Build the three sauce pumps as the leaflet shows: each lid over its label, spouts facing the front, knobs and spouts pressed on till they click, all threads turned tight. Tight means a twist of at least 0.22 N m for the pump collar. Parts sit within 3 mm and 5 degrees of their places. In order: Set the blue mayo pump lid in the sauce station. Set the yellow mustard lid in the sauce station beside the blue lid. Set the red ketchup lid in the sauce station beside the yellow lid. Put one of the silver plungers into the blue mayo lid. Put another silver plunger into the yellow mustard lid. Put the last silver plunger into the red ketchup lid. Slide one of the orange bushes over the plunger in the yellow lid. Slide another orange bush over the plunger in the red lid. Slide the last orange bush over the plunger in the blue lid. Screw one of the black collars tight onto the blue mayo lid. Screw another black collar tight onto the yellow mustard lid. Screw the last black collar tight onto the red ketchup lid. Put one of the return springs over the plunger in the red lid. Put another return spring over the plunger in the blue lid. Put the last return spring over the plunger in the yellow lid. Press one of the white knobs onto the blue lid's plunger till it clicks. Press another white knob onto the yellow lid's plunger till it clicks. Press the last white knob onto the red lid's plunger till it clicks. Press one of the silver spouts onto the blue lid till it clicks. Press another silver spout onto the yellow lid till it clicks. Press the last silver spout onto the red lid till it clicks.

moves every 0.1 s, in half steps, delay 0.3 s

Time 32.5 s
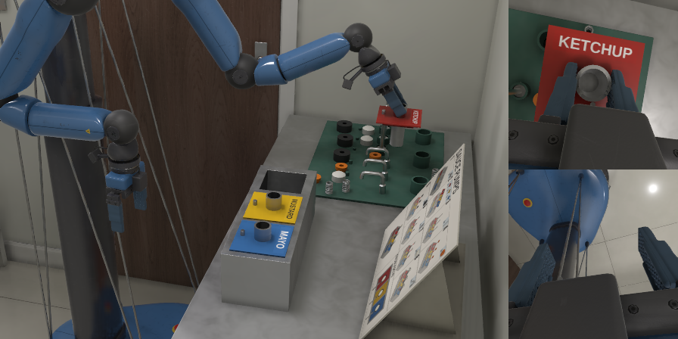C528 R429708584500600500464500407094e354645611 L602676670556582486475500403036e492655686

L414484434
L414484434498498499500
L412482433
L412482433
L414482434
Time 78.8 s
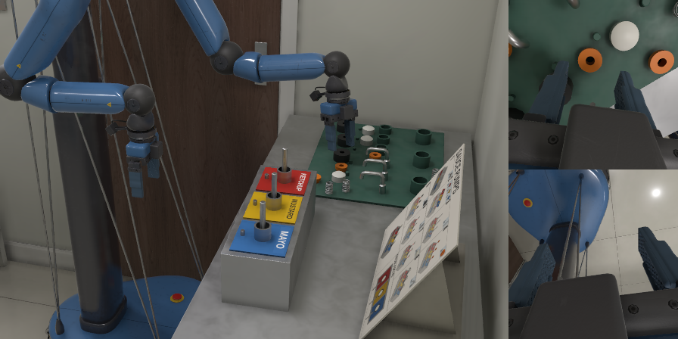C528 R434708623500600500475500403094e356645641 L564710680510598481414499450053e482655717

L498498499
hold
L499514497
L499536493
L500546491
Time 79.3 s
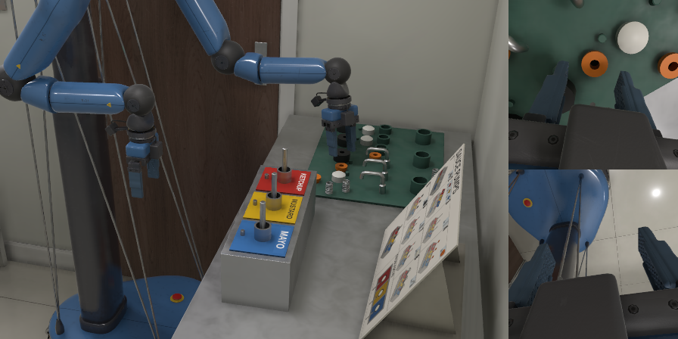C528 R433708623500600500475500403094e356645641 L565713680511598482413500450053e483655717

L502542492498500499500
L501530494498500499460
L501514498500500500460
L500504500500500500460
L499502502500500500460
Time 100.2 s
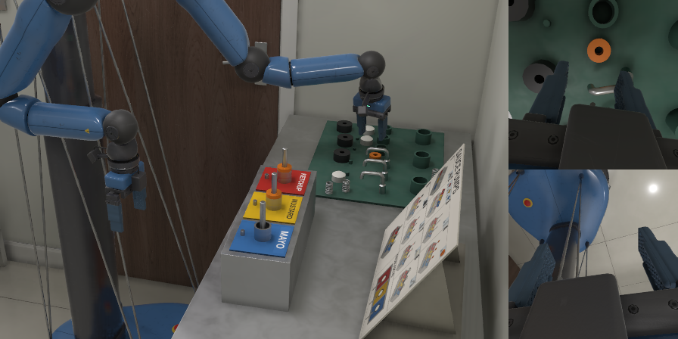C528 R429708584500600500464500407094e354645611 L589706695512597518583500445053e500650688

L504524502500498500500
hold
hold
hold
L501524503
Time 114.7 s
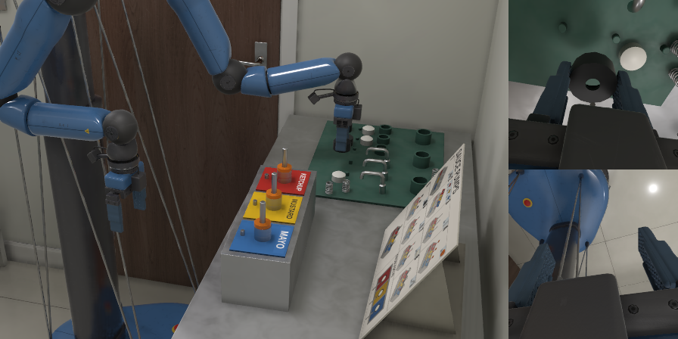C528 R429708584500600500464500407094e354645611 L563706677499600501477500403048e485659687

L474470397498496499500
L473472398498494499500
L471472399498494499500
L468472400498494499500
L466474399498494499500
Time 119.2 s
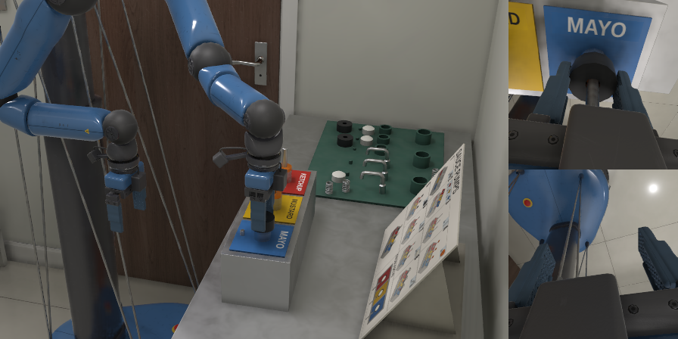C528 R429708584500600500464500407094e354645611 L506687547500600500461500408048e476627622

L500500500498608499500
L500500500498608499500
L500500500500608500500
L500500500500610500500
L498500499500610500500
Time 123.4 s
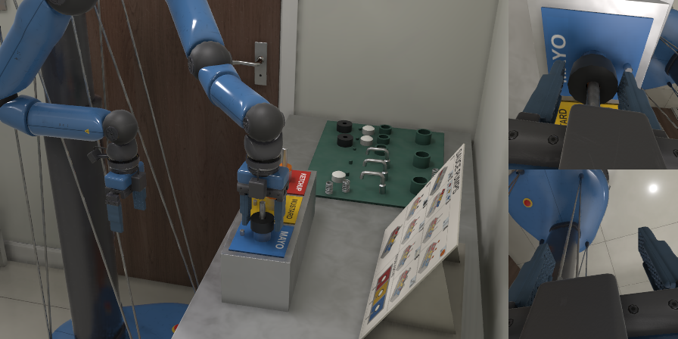C528 R429708584500600500464500407094e354645611 L506689547500600501402500522060e476626621

L500500500500392500500
L500500500500392500500
L500500500501390498500
L500500500501390498500
L498500499500392500500
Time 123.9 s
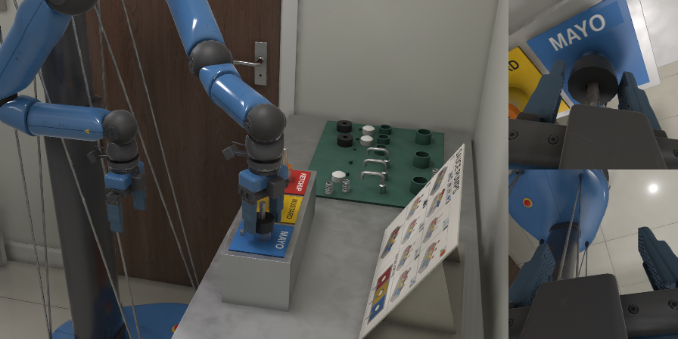C528 R429708584500600500464500407094e354645611 L506689547499600501432500427060e476625621

L500500500500392500500
L500500500500392500500
L500502500500390500500
L500502500500390500500
L500500500501392498500
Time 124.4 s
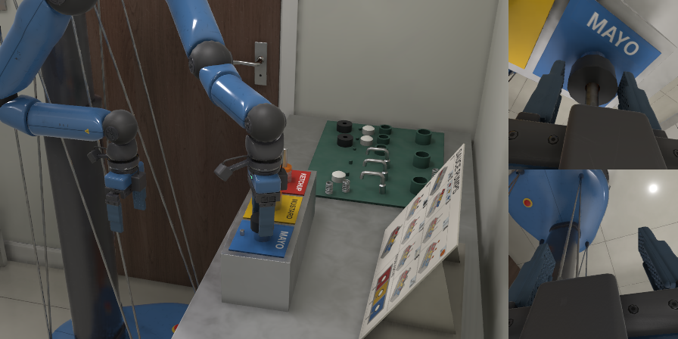C528 R429708584500600500464500407094e354645611 L505689547499600500529501404060e476625621

L500500500501392498500
L500500500500392500500
L500502500500398500500
L500500500500438500500
L500500500500478500500
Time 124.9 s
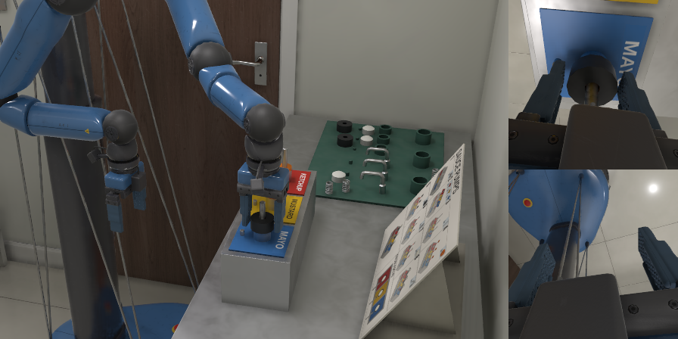C528 R429708584500600500464500407094e354645611 L506689547499600499597500476060e476626621

hold
L499500502500500500460
L499498502500502500460
L500500500500502500460
hold
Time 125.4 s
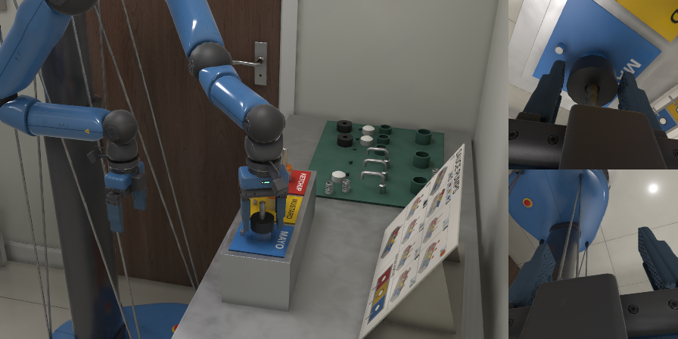C528 R429708584500600500464500407094e354645611 L506689547500600499599501515060e476626622

L500498500500500500460
L500498500500500500490
L500498500500508500490
L500498500500546500490
L500498500500586500500
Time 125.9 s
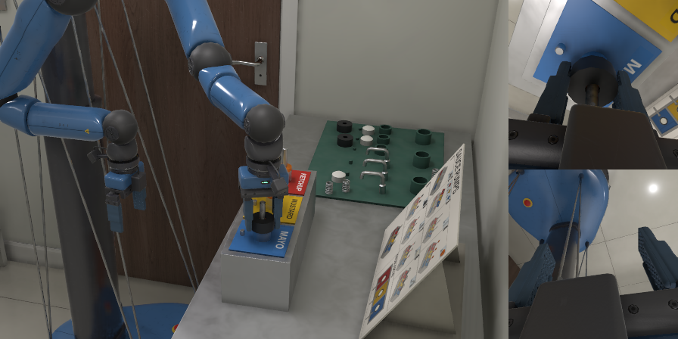C528 R429708584500600500464500407094e354645611 L506689547500600499599501514048e476627622

L500498500500604500500
L500498500500608500500
L500498500499610502500
L500498500499610502500
L500500500499610502500
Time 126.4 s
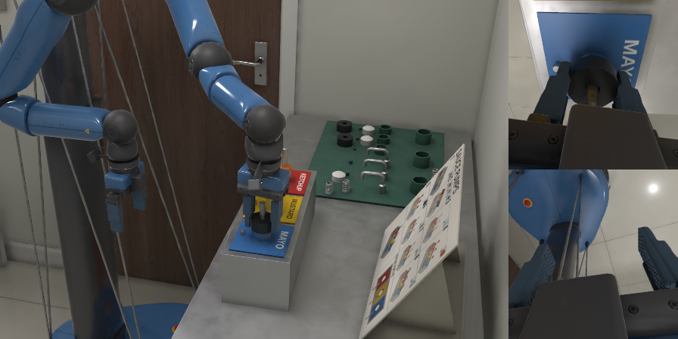C528 R429708584500600500464500407094e354645611 L506690547499600500587500451048e476626621

L498500499499608502500
L500500500499608502500
L500500500499610502500
L500500500499610502500
L499500502500608500500
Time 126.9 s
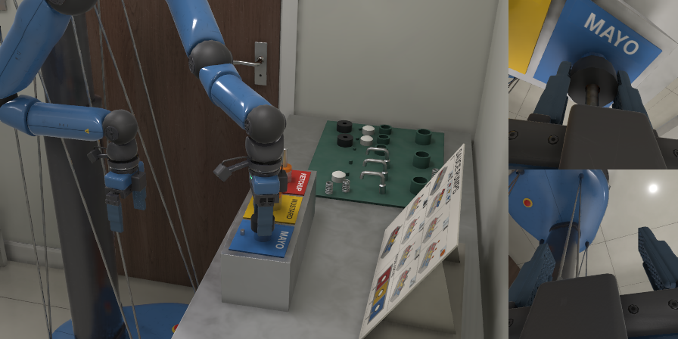C528 R429708584500600500464500407094e354645611 L506690547499600501502501400048e476625621

L500500500500608500500
L500500500499610502500
L500500500501610503500
L500500500502608501500
L500500500500608500500
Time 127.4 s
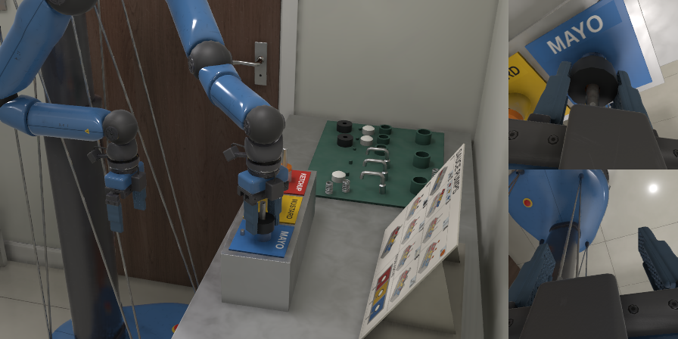C528 R429708584500600500464500407094e354645611 L506690547500600501415500448048e476625621

L500500500500610500500
L500500500502610501500
L500500500502608501500
L500500500500608500500
L500500500500610500500
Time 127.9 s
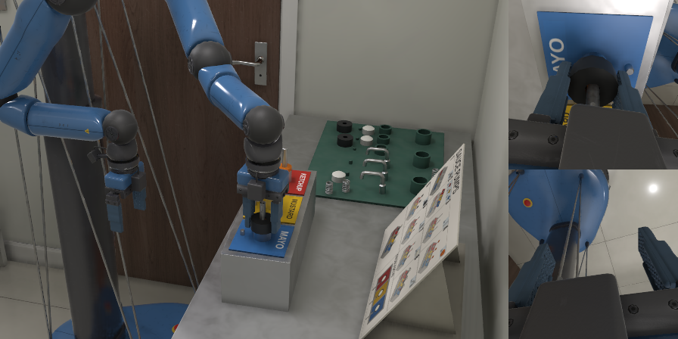C528 R429708584500600500464500407094e354645611 L506690547501600501412500547048e476626621

L500500500502610501500
L500500500500608500500
L500500500500608500500
L500500500500610500500
L500500500500610500500
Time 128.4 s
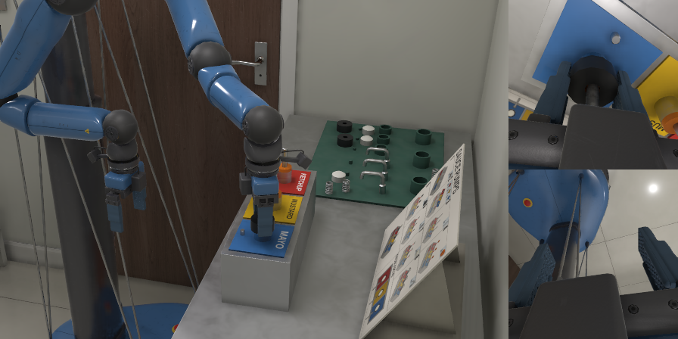C528 R429708584500600500464500407094e354645611 L506690547501600500496500600048e476626621

L500500500500602500500
L500498500500562500500
L500498500500522500500
hold
hold
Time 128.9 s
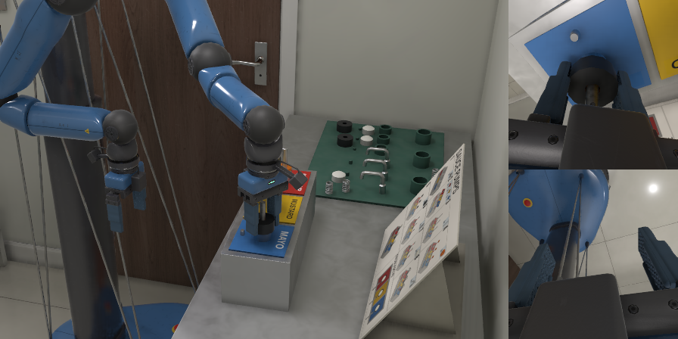C528 R429708584500600500464500407094e354645611 L506690547500600499580500559048e476627622

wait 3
L498496499
hold
hold
L500496500500500500512
L500496500501492498500
L500498500501454498500
L499498502500412500500
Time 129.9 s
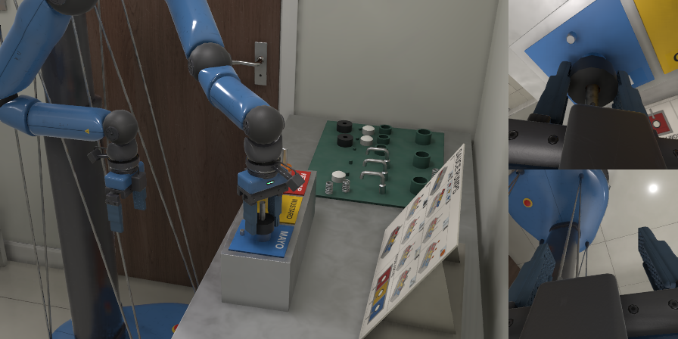C528 R429708584500600500464500407094e354645611 L506690547500600500583500556048e476627622

L499500502500394500500
L500500500500392500500
L500500500498392499500
L499500502498392499500
L499500502500392500500
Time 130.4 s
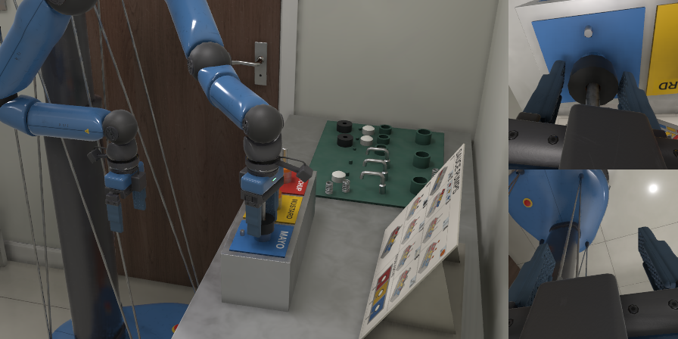C528 R429708584500600500464500407094e354645611 L505690547501600500540500591060e476626621

L500498500500390500500
L500498500500390500500
L500500500500392500500
L500500500500392500500
L500500500500392500500
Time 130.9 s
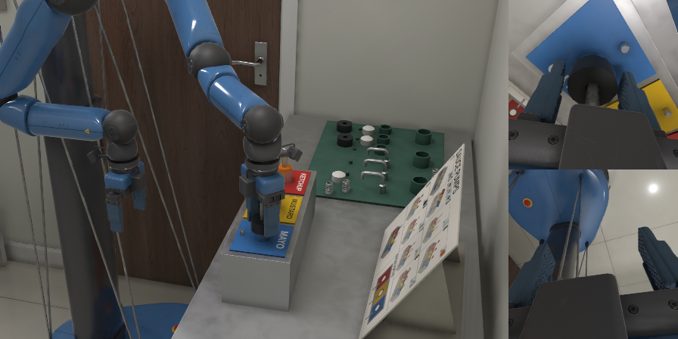C528 R429708584500600500464500407094e354645611 L506689547501600500442500581060e476626621

L500500500500392500500
L500498500500390500500
L500498500500390500500
L500498500498392499500
L500500500498392499500
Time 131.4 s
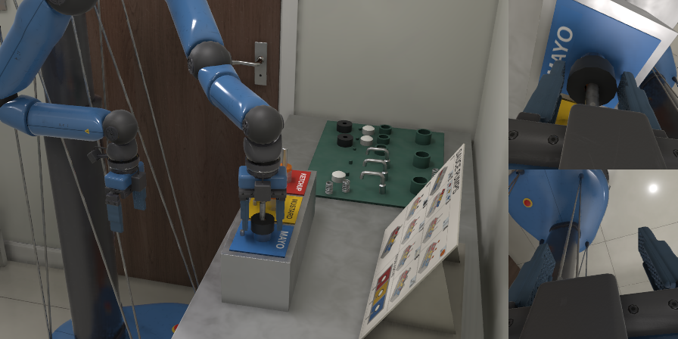C528 R429708584500600500464500407094e354645611 L505690547500600501400501491060e476626621

L499500502499392502500
L499498502499390502500
L500500500500390500500
L500500500500392500500
L500498500500392500500
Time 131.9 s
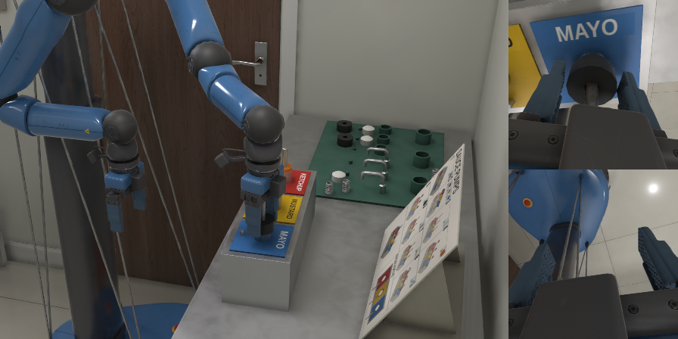C528 R429708584500600500464500407094e354645611 L505690547500600500457500410060e476626621

L500500500500392500500
L500500500500392500500
L500500500500390500500
L500500500500390500500
L500500500500392500500
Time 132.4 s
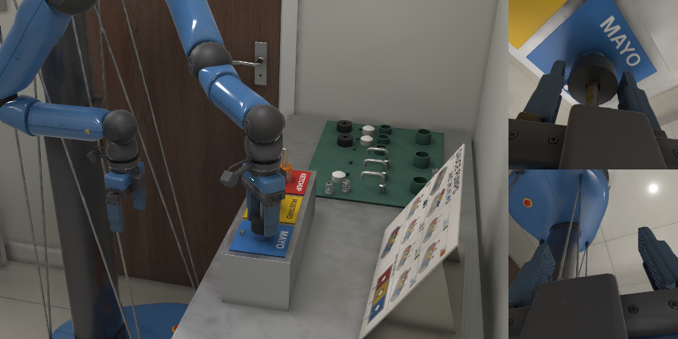C528 R429708584500600500464500407094e354645611 L505689547500600500557500418060e476626621

L500498500500400500500
L500498500501438498500
L499500502501478498500
hold
L500500500500500500460
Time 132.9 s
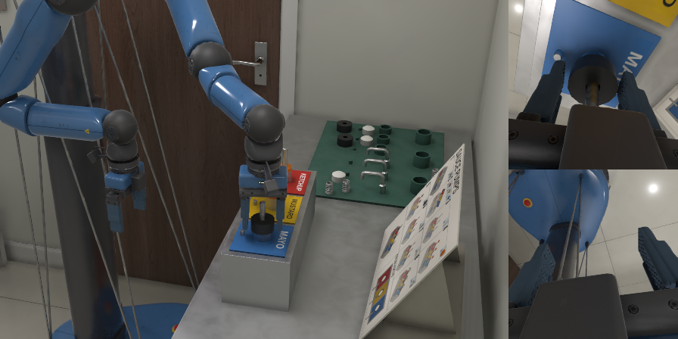C528 R429708584500600500464500407094e354645611 L506689547500600500600500496060e476626621

L500498500500500500460
L500498500500500500460
L500500500
hold
L500500500500502500460
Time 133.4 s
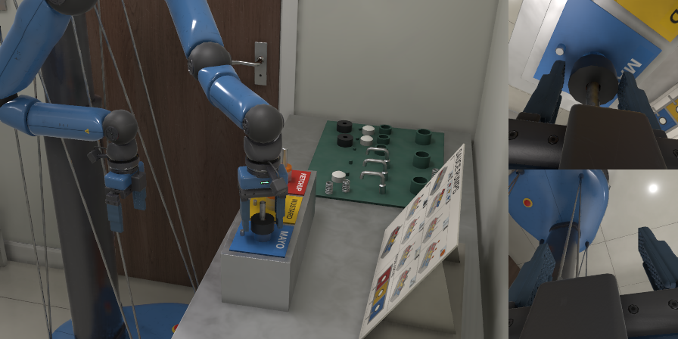C528 R429708584500600500464500407094e354645611 L505689547500600500599500515060e476626621

L500500500500508500490
L500500500500546500490
L500500500500588500490
L500500500499606502500
L500500500499608502500
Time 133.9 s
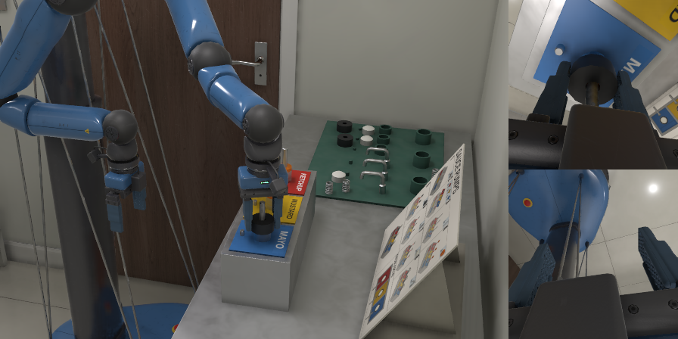C528 R429708584500600500464500407094e354645611 L506689547500600500599500512049e476626621

L500500500500608500500
L500500500500608500500
L500500500500610500500
L500500500502610501500
L500500500502608501500
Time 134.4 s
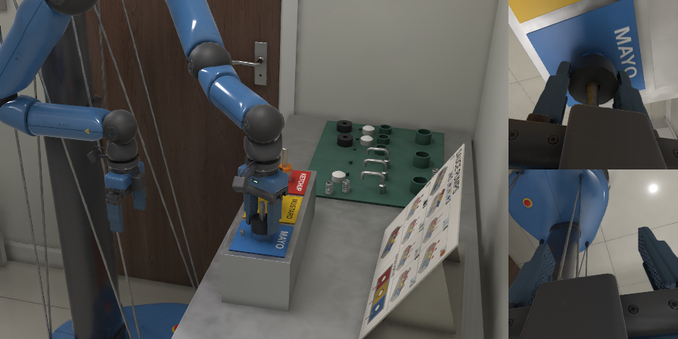C528 R429708584500600500464500407094e354645611 L506689547500600500575500434049e476626622

L499500502500608500500
L499500502502610501500
L500500500502610501500
L500500500500608500500
L500500500500608500500
